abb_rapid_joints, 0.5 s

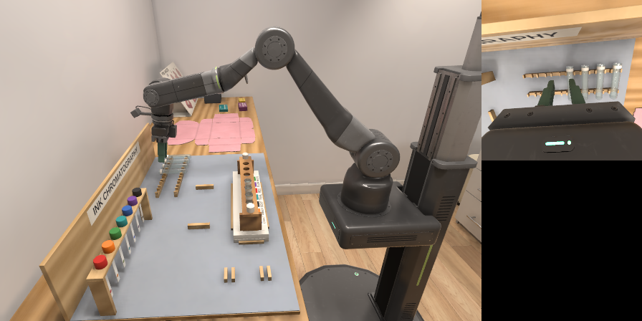R joints 6 51 50 4 70 -7, 730 -120 105, 14 4 -99, 1 -100 -4, 29. Torso joints 426. Base. Camera 479 782 539, -2 -89 -46, -100 3 -3
MoveAbsJ [5.8,51.4,50.4,3.5,70.4,-6.8], vmax, fine, tool0;
g_MoveTo 28.7;
Set_torso [426.0];
Set_base [0.0,0.0,0.0];

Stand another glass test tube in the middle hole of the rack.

MoveAbsJ [6.1,61.4,37.6,-0.2,80.6,-5.9], vmax, fine, tool0;
Set_base [0.0,-0.2,0.0];
